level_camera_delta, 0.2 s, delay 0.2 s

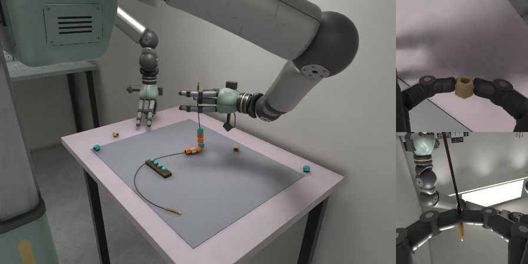R 1 283 872, -87 0 50, -50 -1 -87, 0, tips 0 -12 129, 23 77 145, 0 6 131, -23 78 145. L -191 469 1116, -1 99 -10, 17 10 98, 15, tips 0 20 128, 23 -85 142, 0 -13 130, -23 -88 140. Base. Camera 487, 1 43 90, 100 -2 0

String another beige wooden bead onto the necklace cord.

R500500499500500500500t500505497i500500500m500491495r500500500 L542417452473520482485t500495499i500496497m500505499r500507504 B500500500
